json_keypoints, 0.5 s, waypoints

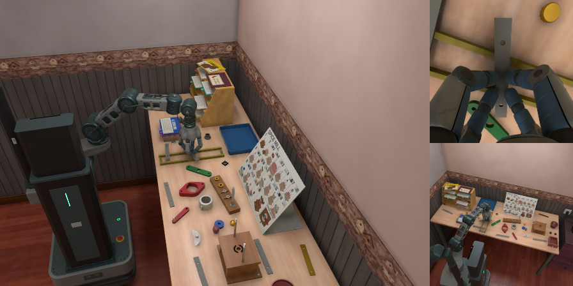R -83 -615 45, 0 0 -100, -46 -89 0, 19, tips 0 -18 159, 20 0 158, 0 19 159, -20 0 158. Base. Camera -1474 -342 1184, 76 -22 -61, -27 -96 1
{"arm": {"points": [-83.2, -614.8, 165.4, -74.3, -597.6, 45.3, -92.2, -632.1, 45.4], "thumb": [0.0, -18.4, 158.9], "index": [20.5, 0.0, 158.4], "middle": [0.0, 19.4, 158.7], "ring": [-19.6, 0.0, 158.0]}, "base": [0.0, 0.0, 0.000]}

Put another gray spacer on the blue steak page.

{"arm": {"points": [-66.4, -610.6, 231.8, -60.7, -599.8, 111.8, -72.2, -621.5, 111.8], "thumb": [0.0, 0.5, 149.0], "index": [-5.4, 0.0, 144.4], "middle": [0.0, -6.5, 143.8], "ring": [4.2, 0.0, 145.0]}}
